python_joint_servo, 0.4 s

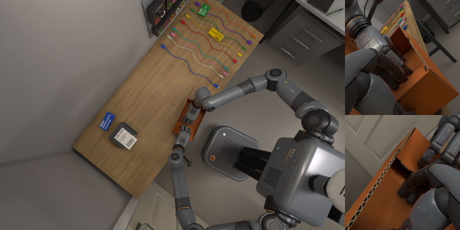R joints 35 43 -54 96 78 -54 -50, 520 -68 839, 8 1 -100, 0 100 1, 55, tips 17 12 124, 27 84 124, 6 82 124, -16 83 121. L joints 67 57 -107 91 -11 20 60, 514 57 877, 17 -18 -97, 1 98 -19, 49, tips 17 -15 123, 27 -82 125, 6 -79 124, -15 -78 121. Torso joints 739. Base. Camera 583 71 2068, 3 -7 -100, -89 -46 0
right.servo_j([0.609, 0.743, -0.942, 1.667, 1.363, -0.940, -0.877])
right.gripper.move(0.055)
right.move_thumb(0.017, 0.012, 0.124)
right.move_index(0.027, 0.084, 0.124)
right.move_middle(0.006, 0.082, 0.124)
right.move_ring(-0.016, 0.083, 0.121)
left.servo_j([1.167, 0.992, -1.862, 1.594, -0.193, 0.350, 1.054])
left.gripper.move(0.049)
left.move_thumb(0.017, -0.015, 0.123)
left.move_index(0.027, -0.082, 0.125)
left.move_middle(0.006, -0.079, 0.124)
left.move_ring(-0.015, -0.078, 0.121)
torso.move(0.739)
base.move(0.000, 0.000, 0.000)

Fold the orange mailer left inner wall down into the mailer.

right.servo_j([0.604, 0.734, -0.947, 1.640, 1.373, -0.935, -0.904])
right.gripper.move(0.054)
right.move_thumb(0.017, 0.011, 0.124)
right.move_index(0.027, 0.081, 0.125)
left.servo_j([1.246, 0.912, -1.969, 1.509, -0.194, 0.350, 1.144])
left.gripper.move(0.042)
left.move_thumb(0.017, -0.022, 0.124)
left.move_index(0.027, -0.081, 0.125)
left.move_middle(0.006, -0.079, 0.125)
left.move_ring(-0.015, -0.070, 0.121)
